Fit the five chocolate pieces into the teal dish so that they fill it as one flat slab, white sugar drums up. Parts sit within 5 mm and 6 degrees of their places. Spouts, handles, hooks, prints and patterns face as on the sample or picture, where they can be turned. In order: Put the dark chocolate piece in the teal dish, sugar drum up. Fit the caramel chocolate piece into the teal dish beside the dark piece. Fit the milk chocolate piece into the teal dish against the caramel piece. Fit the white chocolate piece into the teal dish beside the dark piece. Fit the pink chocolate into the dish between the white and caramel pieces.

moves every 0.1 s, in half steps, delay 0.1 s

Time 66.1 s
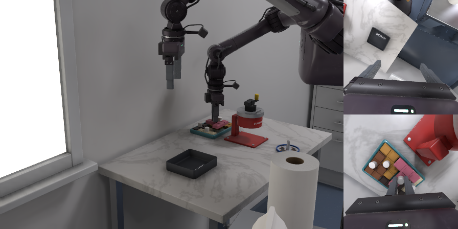C520 R546675725500600500516500401018e608565729 L501595593500600500481500402110e543509532

R502518496
R503514498
R502512499
R502510499
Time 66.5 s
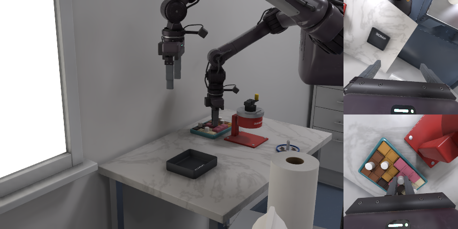C520 R546679725500600500516500401018e607567728 L501595593500600500481500402110e543509532

R503508498
hold
hold
R500498497
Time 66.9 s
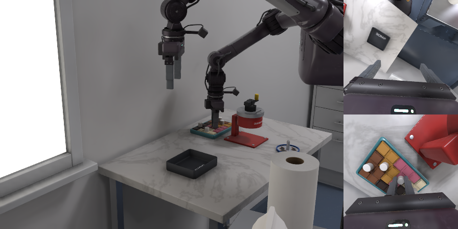C520 R546681725500600500516500401018e607568728 L501595593500600500481500402110e543509532

hold
R500498497500500500510
hold
hold
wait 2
